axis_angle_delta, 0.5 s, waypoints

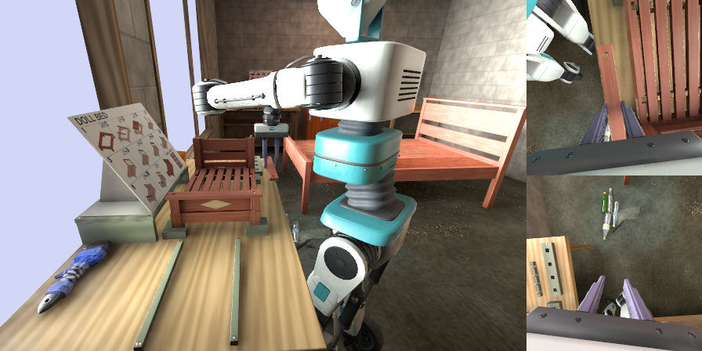R 420 -380 253, 0 0 -100, -83 -56 0, 44. L 380 16 108, 0 1 -100, 69 73 0, 31. Base. Camera -239 730 425, 63 -69 -36, -73 -68 1

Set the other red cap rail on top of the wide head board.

right position: 0.0 0.0 0.0
left position: 2.1 0.9 12.9; rotation: -0.01 0.00 1.00 10.2; gripper: 0.0
